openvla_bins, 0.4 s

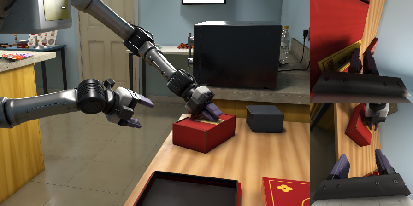R -39 30 1031, 77 28 57, 50 -82 -28, 65. L 206 43 1165, 67 65 -37, 41 -73 -54, 14. Base. Camera 453, 0 -96 -27

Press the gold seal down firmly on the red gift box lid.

128 128 128 128 128 128 177 120 94 121 131 125 126 69 128 128 128
